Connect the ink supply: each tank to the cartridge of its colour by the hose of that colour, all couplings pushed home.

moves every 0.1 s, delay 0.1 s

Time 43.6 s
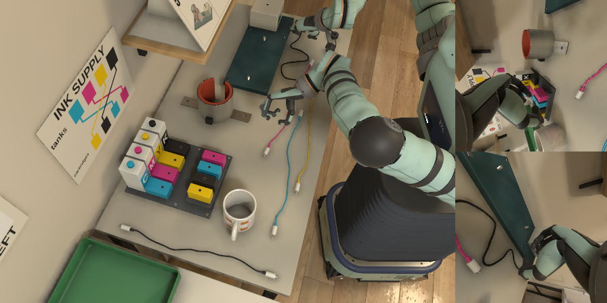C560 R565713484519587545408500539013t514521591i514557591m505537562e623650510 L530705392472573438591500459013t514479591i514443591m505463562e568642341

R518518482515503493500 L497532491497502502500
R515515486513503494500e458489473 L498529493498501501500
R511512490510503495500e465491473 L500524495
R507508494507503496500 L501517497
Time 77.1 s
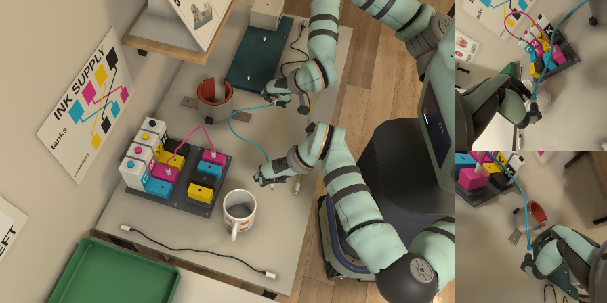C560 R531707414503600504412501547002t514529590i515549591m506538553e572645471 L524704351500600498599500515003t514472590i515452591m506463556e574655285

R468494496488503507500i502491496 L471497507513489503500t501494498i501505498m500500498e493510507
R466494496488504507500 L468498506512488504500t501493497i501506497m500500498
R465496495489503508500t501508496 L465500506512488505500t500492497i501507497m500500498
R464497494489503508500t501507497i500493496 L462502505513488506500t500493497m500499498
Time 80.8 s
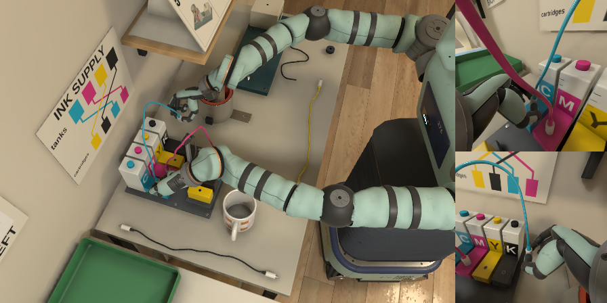C560 R468710401472580447412500548002t514529591i515550592m506537556e562673457 L455721359451577542566501576003t514473591i515452592m506463557e560682327

L503501499
L504501499
L505500498
hold
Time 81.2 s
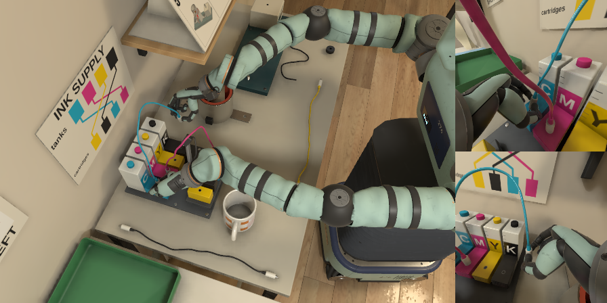C560 R468710402472580447412500548002t514529591i515550592m506537556e562673457 L455722359451577541566501576003t515473591i515452592m506463557e560682327

hold
hold
hold
Lt499496499i500504498
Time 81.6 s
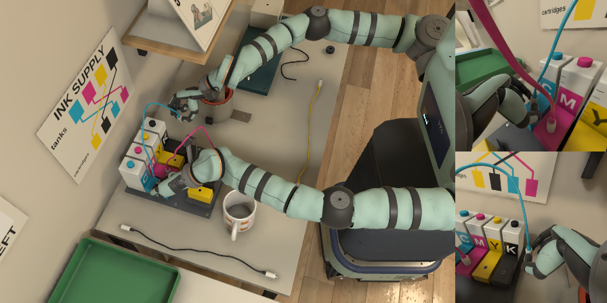C560 R468710401472580447412500548002t514529591i515550592m506537556e562673457 L455722358451577542566501575003t515473591i515452592m506463557e560682326

Li501504497m500500499
Lt499496498
Li501504498
Lt500494498m500500498
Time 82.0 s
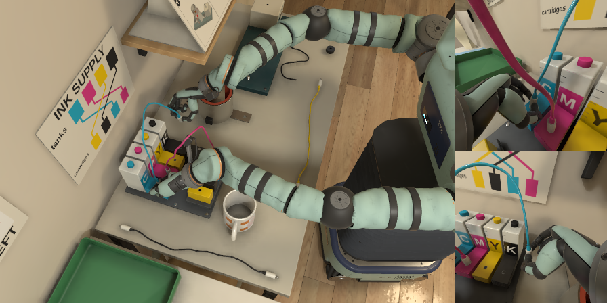C560 R468710401472580447412500548002t514529591i515550592m506537556e562673457 L455722358451577542566501575003t515473591i516452591m506463556e560682326

L503499499t500493498i501505498
Lt500493497i501506497
L504499498m500499498
L505499497t500494497i501505497
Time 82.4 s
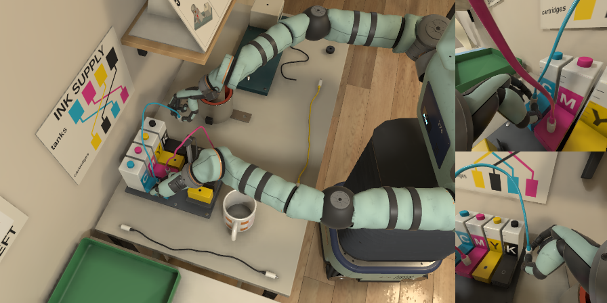C560 R468710401472580447412500548002t514529591i515550592m506537556e562673457 L455722358451577542566501576003t515473591i516452591m506463554e560683326

L506499497
L505500498t500491496i501507496m500500501
L503502499t501485492i502512492
L502504499t502480488i503517488
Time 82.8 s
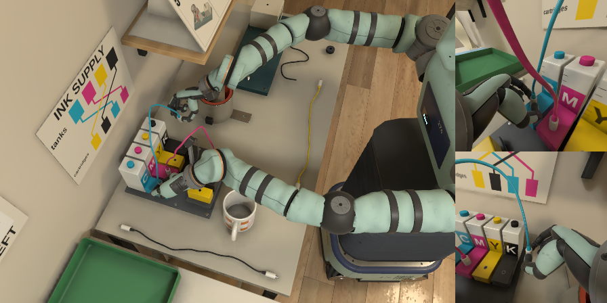C560 R468710401472580447412500548002t514529591i515550592m506537556e562673457 L456723358451577542565501576003t515473591i516452591m506462554e560683324

L502505499t502479487
L502507500m500500499
L502508500
L502508500
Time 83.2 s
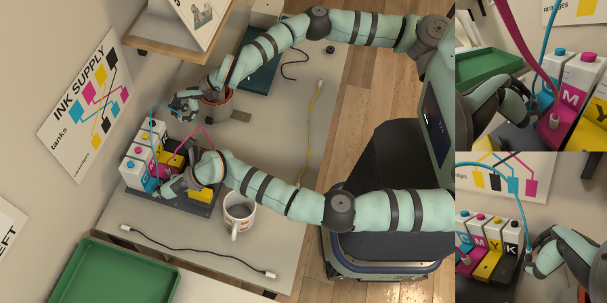C560 R468710401471580447412500548002t514529591i515550592m506537556e562673457 L456724358451577542565501576003t516473591i516452591m506462553e560684325

hold
L501506500
hold
hold
L501501500t500485492i503513493
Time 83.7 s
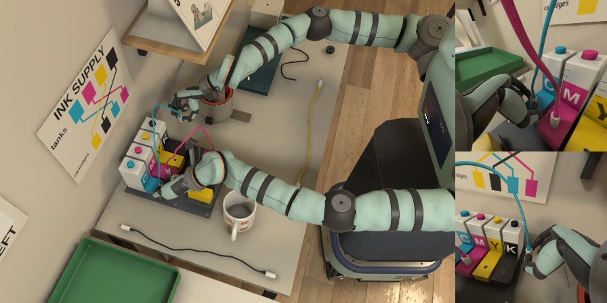C560 R468710402471580447412500548002t514529591i515550592m506537556e562674457 L456725358451577542565501576003t516473591i516452591m506462553e560684325

L501498500t500495498i501504498e500496502
Lt500501500i500499500e500496503
L502497499t500502500
L506494497t500502500i499497500
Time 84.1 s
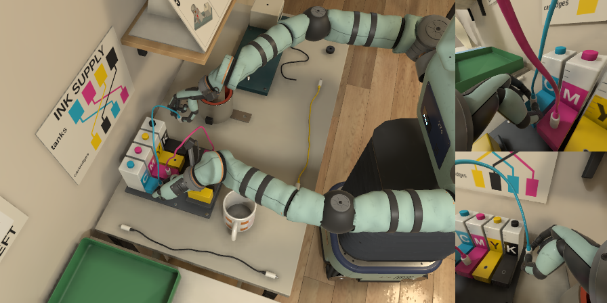C560 R468710401472580447412500548002t514529591i515550592m506537556e562673457 L456724357451577541566501576005t516474591i516452591m506462553e560683324

L510491493t500502500i499497500
L516486488t499505500i499493500m500501502
L522481484t499501500i499496501m500501505
L527475479t498505500i499492501
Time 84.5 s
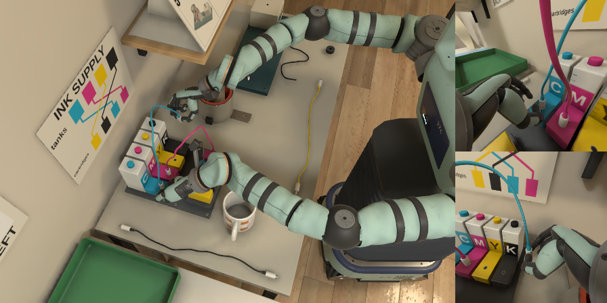C560 R468710401472580447412500548002t514529591i515550592m506537556e562673457 L462719353451577541565501576011t515478591i515446591m506463555e561679310

R504497499 L530473477t498509500i499488500m500500505
R513491498499497500500e502494507 L523479482501502499500t498514502i498484502m499500505
R524484496498494501500 L515487488501504499500t499515507i499482508
R533476493498491501500t501503499i501496498 L517487485500506499500t499515511i499487512
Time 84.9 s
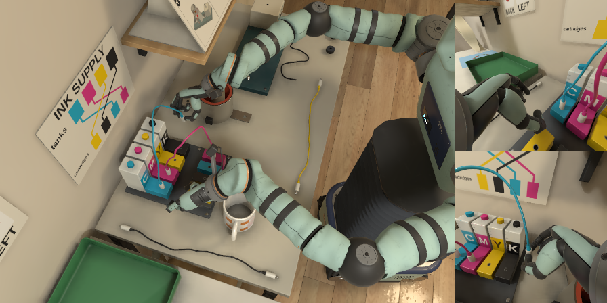C560 R473706400473579445410500544002t514529591i515550592m506537557e564670462 L472711345452576543567500574031t513490593i513430595m505463561e566675295

R539470489499490500500 L523485478500508500500t499511510m500500501
R540466484500490499500t501504498m500500499 L527484473500508500500i500497505
R538465480502490499500t501505498i501495498m500500498 L528484470501508500500t500502502i500497502
R533465475504491499500i500495497 L527486470502508501500t500501501
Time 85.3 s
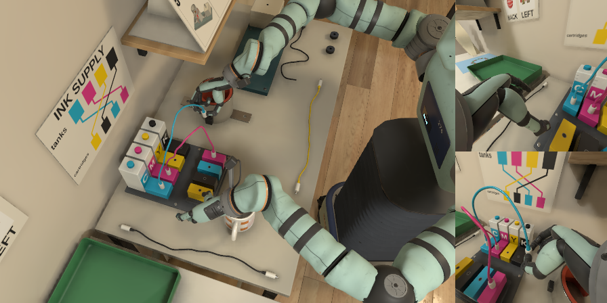C560 R490693394481579442405500531002t515529591i516549592m506537556e567663470 L483704333457576548575501566047t513501603i512421604m505463562e576671278

R529467469505492498500t501506497i501494497m500500498 L525488471502509501500i500499500e529489469
R522475461507492497500m500501498 L521490473503509502500
R514485454509492497500t500505497i501495497e491484457 L518491476505509503500
R505500451509493498500t500503498i500497498e490492449 L512495480505508503500
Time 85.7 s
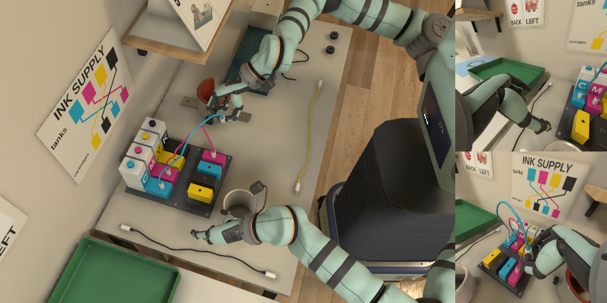C560 R499683377490586450402500519002t515529591i516549592m506538553e565654459 L492700322461572557583501555048t513502604i512420604m505463562e589667265

R497513453509494499500m500499501 L506497486506507502500
R491526463508494499500t500504498 L501500493506507502500
R486536475507495499500t500506498i501495498 L498501498505506503500
R484542490505496500500t500507497i501494497 L495502503505504503500
